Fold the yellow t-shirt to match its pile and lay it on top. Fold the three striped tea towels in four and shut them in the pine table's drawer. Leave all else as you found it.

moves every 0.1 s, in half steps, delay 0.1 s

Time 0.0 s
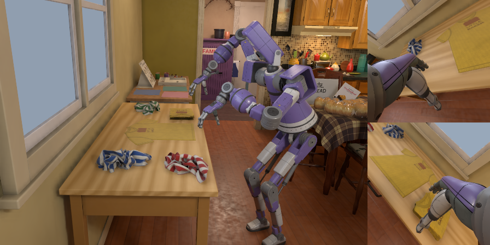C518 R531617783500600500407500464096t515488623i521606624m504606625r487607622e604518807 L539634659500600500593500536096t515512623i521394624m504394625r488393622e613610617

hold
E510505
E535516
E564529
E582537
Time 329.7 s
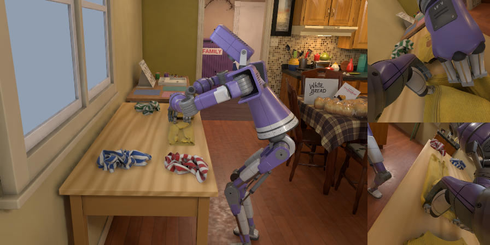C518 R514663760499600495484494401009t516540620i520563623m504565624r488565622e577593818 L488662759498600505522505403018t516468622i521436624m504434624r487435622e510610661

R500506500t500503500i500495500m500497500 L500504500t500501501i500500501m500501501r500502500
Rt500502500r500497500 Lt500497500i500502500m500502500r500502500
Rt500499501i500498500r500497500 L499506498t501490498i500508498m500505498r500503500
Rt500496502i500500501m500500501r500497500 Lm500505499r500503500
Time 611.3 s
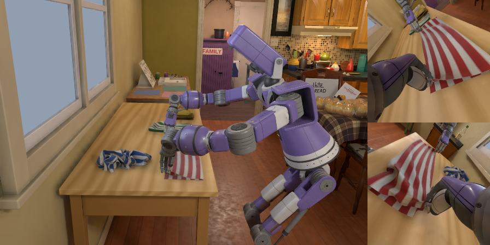C518 R485659676494600499485499401000t516543621i521558624m504558624r488556622e560606701 L487659561493600501515502401000t515454622i522443625m504448624r487449621e552596500

R484504506494490492500 L482508496506504490500t501494498i499508497m500501500r500499500
R488504508494490492500t500506498 L488506494506504490500t500503501i499503499m500496501r500495500
R496502508t500504499i500495499m501499500 L494504494t500509502i499500500m500494501r500493500
R500502506498498498500t500503499i500496499 Lt500511502i500499500m500494501r500493500
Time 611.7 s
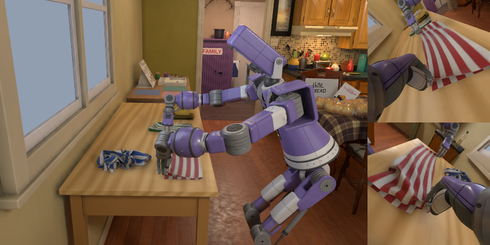C518 R483660677499600495491495401000t516543621i521558624m504558624r488556622e553605695 L484660560500600505512505401000t514457623i521443625m504446624r487445621e549598505

R502502508t499500500i500498499m501500500r500502500 L500500496t501512502i500497500m500493501r500494500
R500502510t499494502i500502500m500502501r500505500 L500500494t501507501r500497500e500494498
R498500514t499485503i500508501m500508501r500510500 L500500490t500505500i500495500m500494500r500495500e502492496
R500500514t499488502i500505501m499504501r500506500 L500500490t500501500i500498500m500498500r500497500
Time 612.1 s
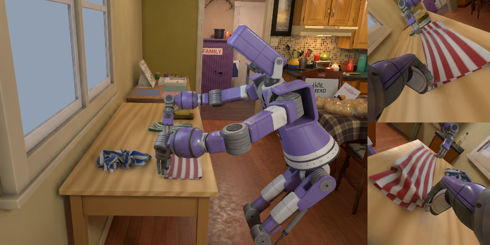C518 R483660679499600494491494401008t515537623i521560625m504561625r488561622e552604694 L484660559500600504513504401014t515468625i521440625m504439625r487440621e550597504

R500500516t500488501i500509501m500508500r500508500 L500500488t500503500i500495500m500496500r500495500
R500498518t500497500i500502500m500501500r500502500 L500500486t500502500i500498500m500498500
R498496518t500494500i500507500m500506500r500506500 L500498480t500505500i500495500m500495500r500495500
R500496522t500498500i500501500m500501500r500502500 L500496474t500502500i500498500m500498500r500498500
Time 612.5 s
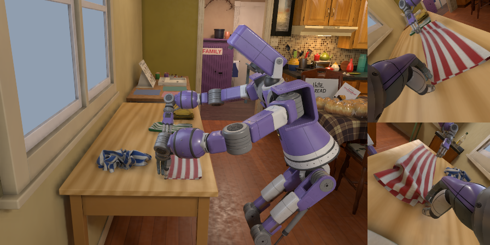C518 R483660683499600494491494401025t515527624i521567625m504567625r488567622e551603693 L484660556500600504513504401021t515471624i521435625m504435625r487434621e550597503

R500492524t500493500i500507500m500507500r500507500 L502492466t500504500i500496500m500496500r500497500
R500486528t500497500i500501500m500502500r500502500 L502488460t500502500i500498500m500498500
R502476522t500495500i500504500m500505500r500505500 L502480462500498500500t500503500i500497500m500497500r500497500
R504468516500502500500 L502470468500496500500
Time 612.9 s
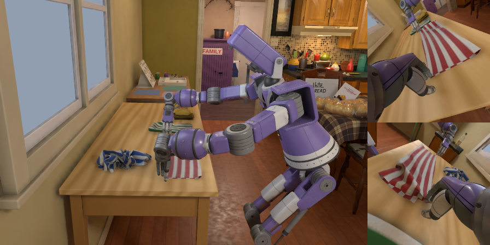C518 R483657688499600494491494401035t515522624i521572625m504572625r488572622e549600693 L485658548500600504513504401028t515474624i521432625m504432625r487431621e553596500

R508460510 L504464478500494500500
R512458506500504500500 L506462486500494500500t500501500
R514456502 L508462492500494500500
R514458502500502500500 L508464494e508476484
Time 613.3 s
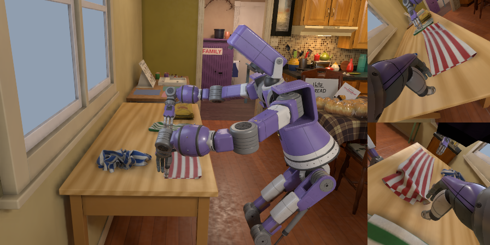C518 R485649689499600495489495401039t515520624i521574626m504574625r488575622e554599699 L486650545499600504517505402030t515476624i521430625m504431625r487430621e556593496

R512466502500502500500 L506470496500496500500
R508476500e514488518 L504478498
R504486500 L504488500
hold
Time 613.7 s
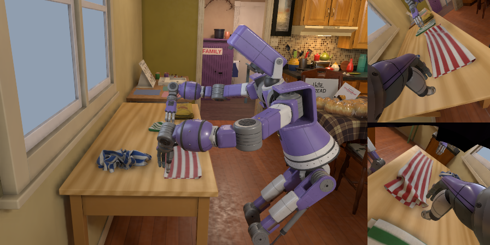C518 R487643689499600495488495401039t515520624i521574626m504574625r488575622e557598702 L487646544499600504519505402030t515476624i521430625m504431625r487430621e557590494

L500500500
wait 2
B497497500
B491493500
B484487500
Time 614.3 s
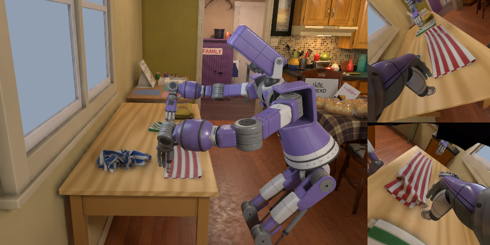C518 R487643690499600495488495401039t515520624i521574626m504574625r488575622e559597704 L487646545499600505519505402030t515476624i521430625m504431625r487430621e558589495

B477482501
B471477501
B466472501
B463469501
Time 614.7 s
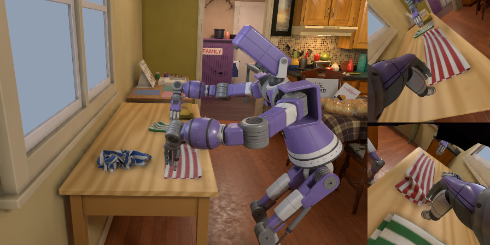C518 R497643697499600495488495401039t515520624i521574626m504574625r488575622e569597713 L497646552499600505519505402030t515476624i521430625m504431625r487430621e569589504

B458466501
B455464501
B453461501
B453461501
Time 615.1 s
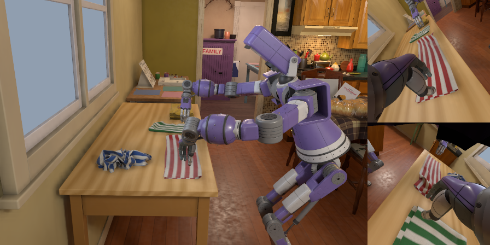C518 R514643711499600495489495401039t515520624i521574626m504574625r488575622e587597727 L515646566499600505519505402030t515476624i521430625m504431625r487430621e588589518

B453461501
B453462501
B456464501
B458466501
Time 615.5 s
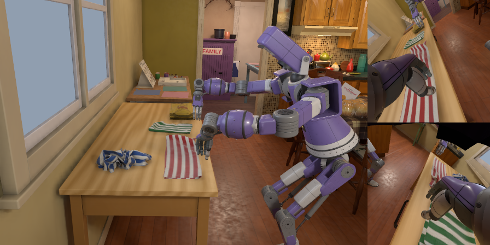C518 R533643727499600495489494401039t515520624i521574626m504574625r488575622e606597743 L534645582499600504520504402030t515476624i521430625m504431625r487430621e607589534

B462469501
B467473501
B471477501
B477482501
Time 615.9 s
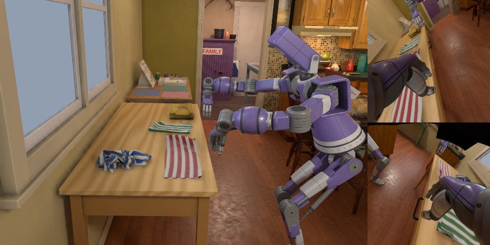C518 R548643739499600495489494401039t515520624i521574626m504574625r488575622e620597755 L549645594499600504520504402030t515476624i521430625m504431625r487430621e621589546

B484487501
B491492500
hold
hold
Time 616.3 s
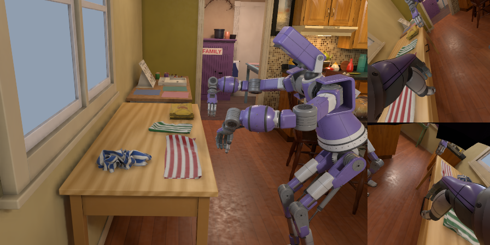C518 R554643744499600495489494401039t515520624i521574626m504574625r488575622e624597759 L555645599499600504520504402030t515476624i521430625m504431625r487430621e626589550

hold
hold
hold
R504504498496506502500
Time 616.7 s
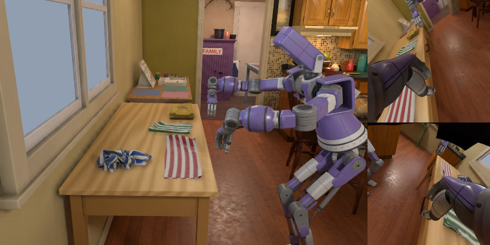C518 R553643744499600495489495401039t515520624i521574626m504574625r488575622e624597758 L555646599499600504520505402030t515476624i521430625m504431625r487430621e626589549

R510510492494512504500
R516516488490518506500
R522520486486524508500
R522522486482528508500
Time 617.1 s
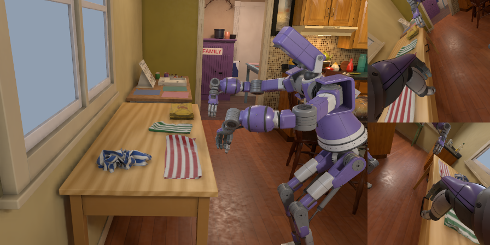C518 R556645742495599490480489403039t515520624i521574626m504574625r488575622e633601764 L555645599499600504520505402030t515476624i521430625m504431625r487430621e626589550

R522524484482528508500i500499500m500499500r500499500
R520522484484528508500
R520524484484528508500
R518522484482528510500t500501500
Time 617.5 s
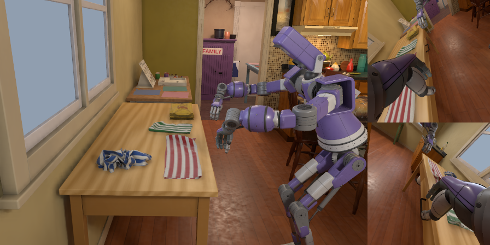C518 R560650739487597480462477410039t515520624i521573626m504573625r488574622e646603771 L555646599499600505520505402030t515476624i521430625m504431625r487430621e626589550

R518524484482526510500t500500501
R516526484484528508500t500501500
R512526484484528508500
R510524484484528510500
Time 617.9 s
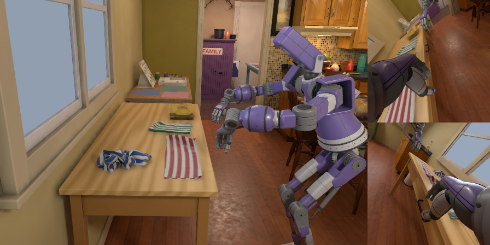C518 R563654735478594473449465421038t515520625i521573626m504573625r488574622e654604774 L555645599499600504520505402030t515476624i521430625m504431625r487430621e626589550

R510524484484526510500r500499500e534500509
R508526484484526508500e532506505
R504526484484526510500i500499500e532526497
R504528482488526514500t500505500i500497500m500499500e540548487
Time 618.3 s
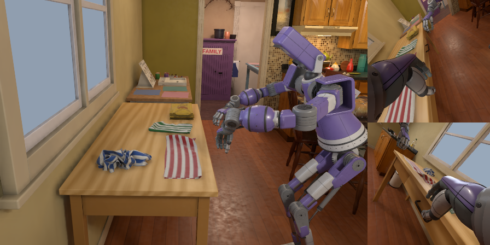C518 R564659732465588468437453439037t515521624i521573626m504573625r488573622e663606775 L555645599499600504520505402030t515476624i521430625m504431625r487430621e626589549

R504528484492526518500t500501500i500499500r500499500e546564479
R504526484492526520500t500504500i500497500m500498500e551576467
R504526484492526520500t500499500i500501500m500499500e553586455
R502526484494526520500
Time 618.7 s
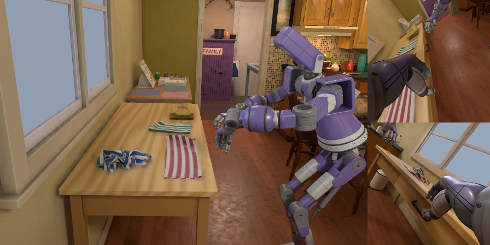C518 R564664728449580470434440455032t515524624i521570626m504572625r488572622e673620769 L555645599499600504520505402030t515476624i521430625m504431625r487430621e626589550

R502530482494526520500i500501500
R500528482492524520500
R500528482492524520500i500499500r500499500
R498528484494526520500m500499500
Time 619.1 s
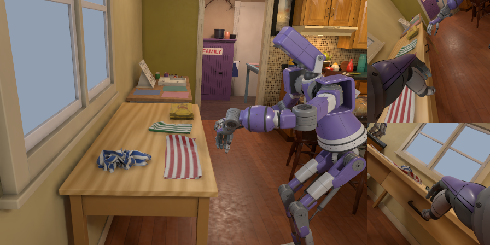C518 R564670725433571476436429470034t515523624i521571626m504571625r488572622e683639753 L555645599499600504520505402030t515476624i521430625m504431625r487430621e626589549

R498530484494526520500m499500500
R496528484492526520500t500501500m500499500
R494530482492526520500t500499500i500499500m500501500r500499500
R492530482492526520500t500504500i500497500m500499500
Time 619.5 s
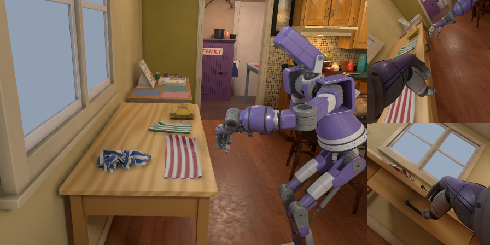C518 R563674723422561485441421483033t515523624i521571626m504571625r488571622e686651732 L555645599499600504520504402030t515476624i521430625m504431625r487430621e626589549

R492530482494524520500t500501500i500499500m500499500
R492524484494520516500e472510399
R494518488496516512500i500501500e479502438
hold
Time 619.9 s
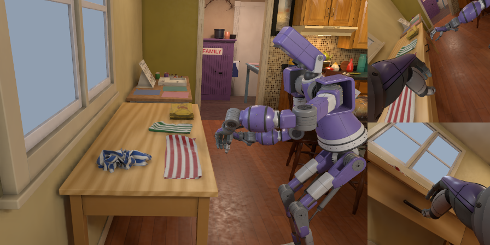C518 R561680720413548497452413497031t515524624i521569626m504570625r488570622e681656702 L555645599499600504520505402030t515476624i521430625m504431625r487430621e626589550

R498504498
hold
hold
R494508498500500504500
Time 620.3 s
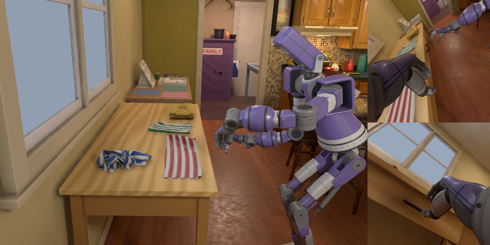C518 R561681719412547498453412499031t515524624i521570626m504570625r488570622e680657701 L555645599499600504520505402030t515476624i521430625m504431625r487430621e626589550

R484516496500500508500e472500494
R472524494498500512500e452500499
R464528495500500516500e438498507
R458528495500500518500e424494513
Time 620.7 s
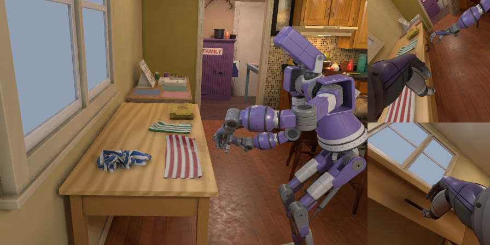C518 R556685718408539498461408499031t515524624i521570626m504570625r488570622e671656701 L555645599499600504520505402030t515476624i521430625m504431625r487430621e626589550

R454524497500502518500e414488516
R452516497500502514500
R450512497500500508500
R450510497500500504500
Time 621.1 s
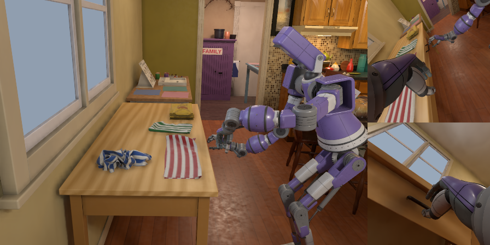C518 R546688718404529499471404500031t515524624i521570626m504570625r488570622e654653704 L555645599499600504520504402030t515476624i521430625m504431625r487430621e626589549

R450508499500500502500e410464518
R460506499e418462523
R470502497500498500500e434464527
R484500500e460476521
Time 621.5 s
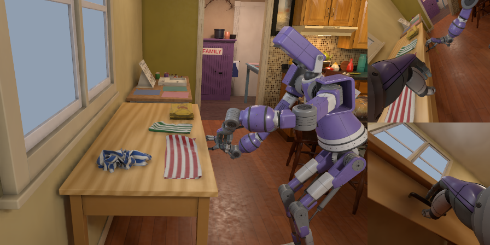C518 R538689718404527499473404500031t515524624i521570626m504570625r488570622e637646709 L555646599499600504520505402030t515476624i521430625m504431625r487430621e626589550

Re486492508
hold
hold
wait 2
Rt500504500i500494500m500495500r500495500
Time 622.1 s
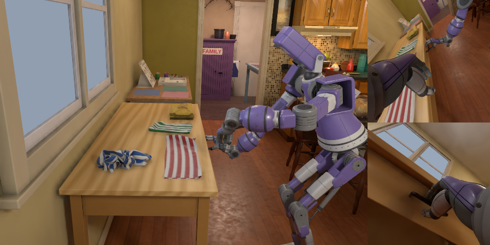C518 R537689718404528499472404499031t515524624i521570626m504570625r488570622e635644710 L555645599499600504520505402030t515476624i521430625m504431625r487430621e626589550

hold
Rt500504500i500494500m500495500r500495500
Rt500504500i500497500m500496500r500496500
Rt500504500i500498500
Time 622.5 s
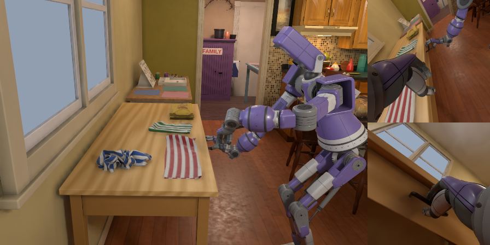C518 R537689718404528499472404499021t515528624i521564626m504565625r488565622e635644710 L555645599499600504520505402030t515476624i521430625m504431625r487430621e626589550

Rt500503499i500497499m500499499
Rt501512497i499492498m500497499
Rt500501500i500499500m500499500
Rt500508498i500496499m500497500r500494500
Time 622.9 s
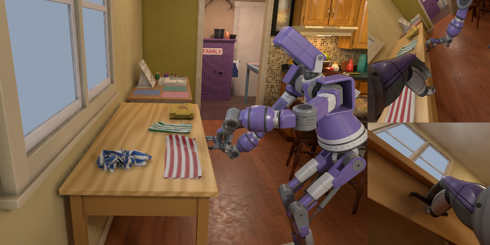C518 R537689718404528499472404499009t516536623i521558624m504562624r488563622e635644710 L555645599499600504520505402030t515476624i521430625m504431625r487430621e626589550

Rt499495502i500501501m500500501r500498500
Rt499500502i500497501m500496501r500495500
Rt500499502i500498501m500496501r500495500
Rt500504500i500495500m500495500
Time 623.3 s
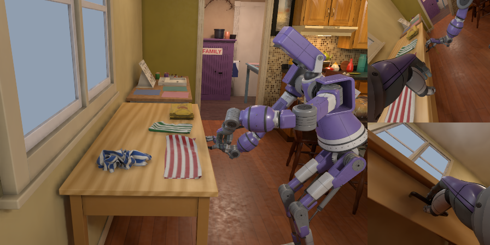C518 R537689717404528499472404499008t515535625i521557626m504558626r488558622e635644710 L555645599499600504520505402030t515476624i521430625m504431625r487430621e626589550

Rt500506500i500494500m500494500r500494500
Rt500506500i500495500m500494500r500495500
Rt500503499m500497499
Rt502514494i499491496m500497498r500495500
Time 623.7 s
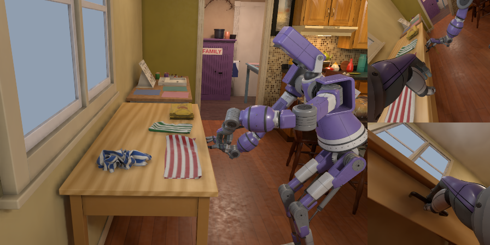C518 R537689717404528499472404499000t515538625i521553626m504552626r488552622e635644710 L555645599499600504520505402030t515476624i521430625m504431625r487430621e626589550

Rt503527487i498484492m501495496r500495498
Rt505533482i498480489m501493495r501494497
Rt505531483r501493497
Rr501494497
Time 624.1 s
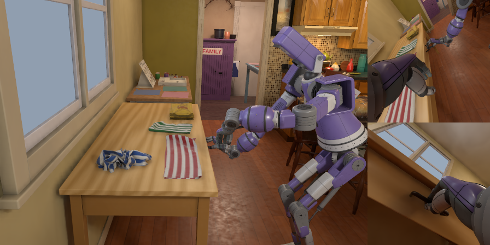C518 R537689717404528499472404499000t514542623i519550625m505549622r487550622e635644710 L555646599499600504520504402030t515476624i521430625m504431625r487430621e626589550

Rt504530484i499482491m500496498
hold
R508498500t504531484
R518498500m500496498
R530496501
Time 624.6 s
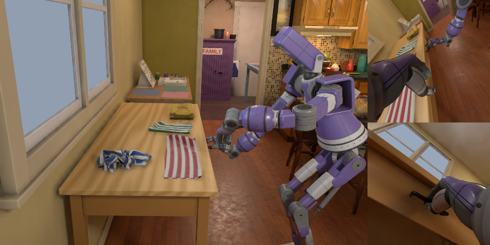C518 R537689717404528498472404499000t515542623i521550624m505548622r487549622e635644710 L555646599499600504520504402030t515476624i521430625m504431625r487430621e626589550

R542496501498502500500
R550496501
R554496501498502498500
R556496501500500498500
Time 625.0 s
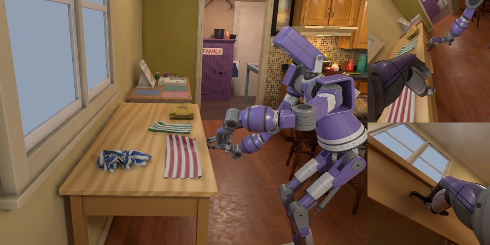C518 R543689718404529498471404500000t515542623i521550624m504548622r487550622e647651704 L555646599499600504520505402030t515476624i521430625m504431625r487430621e626589550

R554494501500500496500
R554494501
R554496501500502496500
R554496501
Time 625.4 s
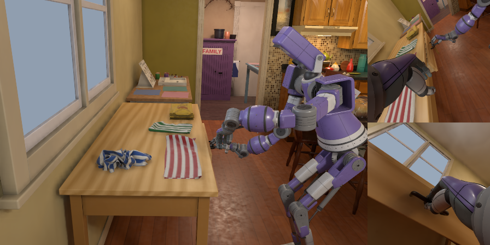C518 R554690718405532498468405500000t515542623i521550624m504548622r487550622e662655698 L555646599499600504520505402030t515476624i521430625m504431625r487430621e626589550

R554496501500500496500
R554496501500500496500
R554496501498500496500
R554496501
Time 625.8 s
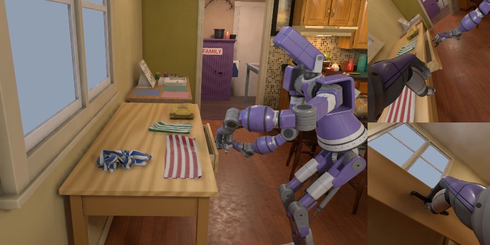C518 R563690718406535498465406499000t515542623i521550625m504548622r487550622e672656695 L555646599499600504520505402030t515476624i521430625m504431625r487430621e626589550

R554496501500502498500
R554496501500502498500
R546496501
R532496501e536500505
